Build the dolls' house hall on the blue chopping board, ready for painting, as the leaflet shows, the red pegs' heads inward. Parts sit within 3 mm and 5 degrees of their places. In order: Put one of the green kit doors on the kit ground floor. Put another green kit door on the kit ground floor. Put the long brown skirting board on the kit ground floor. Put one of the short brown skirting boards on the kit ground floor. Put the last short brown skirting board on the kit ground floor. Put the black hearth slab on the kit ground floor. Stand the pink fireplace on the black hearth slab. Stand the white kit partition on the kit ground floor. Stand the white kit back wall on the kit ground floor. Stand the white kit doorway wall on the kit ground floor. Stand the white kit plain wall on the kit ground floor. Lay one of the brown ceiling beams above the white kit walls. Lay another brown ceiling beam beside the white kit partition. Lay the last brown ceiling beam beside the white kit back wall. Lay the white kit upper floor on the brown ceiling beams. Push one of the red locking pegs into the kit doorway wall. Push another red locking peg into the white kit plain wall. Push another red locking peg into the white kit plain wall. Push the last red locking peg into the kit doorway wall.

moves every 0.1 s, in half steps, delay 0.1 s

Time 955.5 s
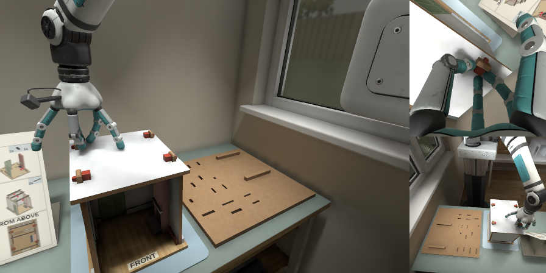C521 R424554369496600502476497597020t500481646i591470644m511515645r491513645l409470644e506441328

Ri513496492m501501501l487496492
Ri511496492l490497493
R502488498t500496500i508497493m503503500r497504500l492497494
R502470498t500493500m505506500r495507500l493498494
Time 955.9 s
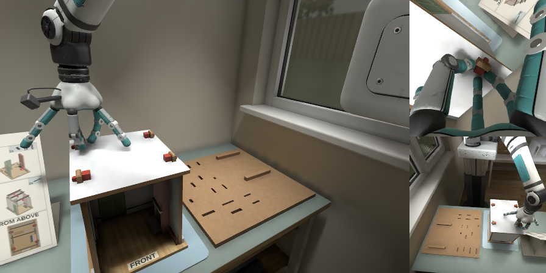C521 R424554369496600502476497597024t500480646i608465633m512516646r489516646l393466634e506441328

R506448501t500493500i503499497
R513428504
R534420514
R560424529
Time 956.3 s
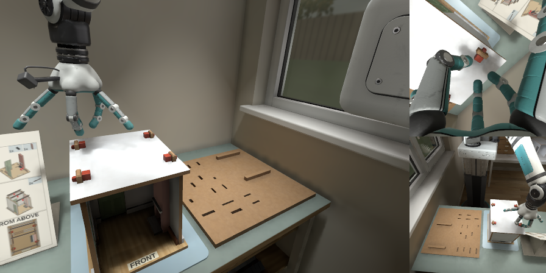C521 R425542370495600502476497597039t500472646i612463629m516522646r484522646l388464630e508434327

R584438543500500498500m500501500
R605456552
R618470557498500498500
R624480558
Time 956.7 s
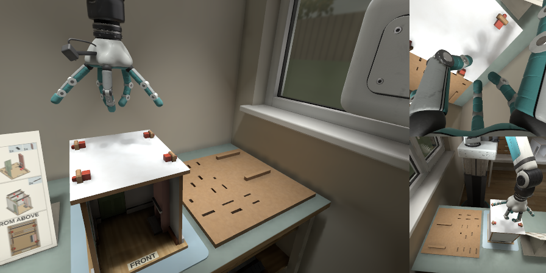C521 R444531380496600502476497597040t500472646i612463629m516523646r484522646l388464629e519417330

R624488556499500496500
R625492550
R628494544
R632500537499502496500
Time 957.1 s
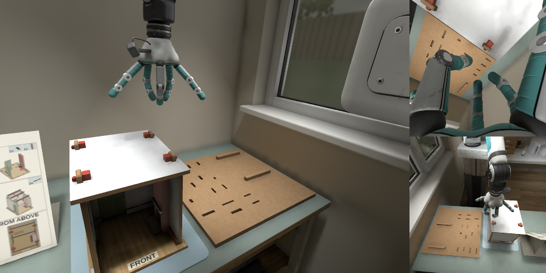C521 R475529393497600501475498597040t500472646i612463629m516523646r484522646l388464629e535405335

R625504530
R609508525
R586510517
R557512510500500498500
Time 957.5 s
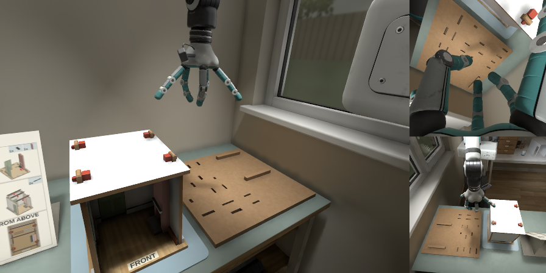C521 R496530399499600500476499597040t500472646i612463629m516523646r484522646l388464629e544400338

R532510505
hold
R504500499500500498500
hold
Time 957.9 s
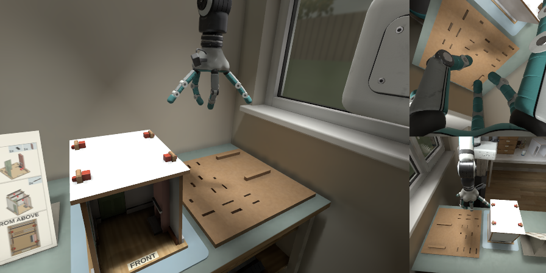C521 R502532400500600500476500597040t500472646i612463629m516523646r484522646l388464629e546400339

hold
hold
hold
hold
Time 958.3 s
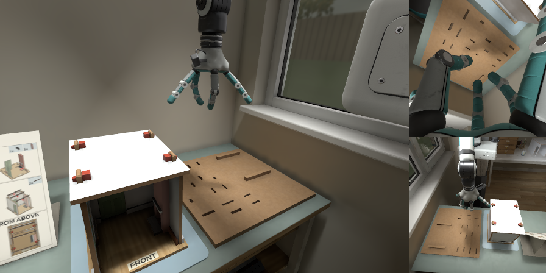C521 R502532400500600500476500597040t500472646i612463629m516523646r484522646l388464629e546400339

hold
hold
hold
hold
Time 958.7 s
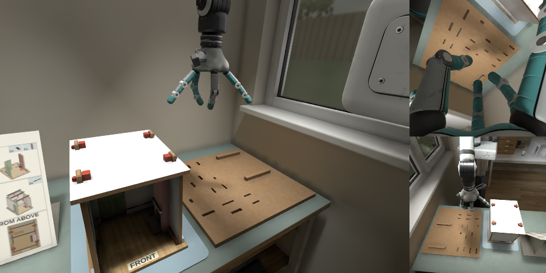C521 R502532400500600500476500597040t500472646i612463629m516523646r484522646l388464629e546400339

done
